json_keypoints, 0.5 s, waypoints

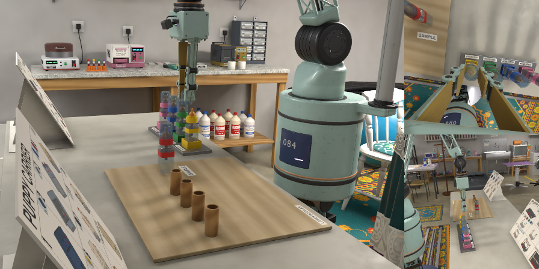R 464 -180 190, 0 -1 -100, -30 -96 0, 34. Base. Camera 1316 834 418, -65 -71 -26, -75 67 3
{"arm": {"points": [463.6, -179.4, 309.6, 472.0, -154.4, 189.5, 456.1, -205.8, 189.7]}, "base": [0.0, 0.0, 0.000]}

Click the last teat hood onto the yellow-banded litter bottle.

{"arm": {"points": [445.9, -174.2, 286.6, 451.7, -153.0, 166.6, 438.6, -195.5, 166.7]}, "base": [0.0, -0.1, 0.000]}
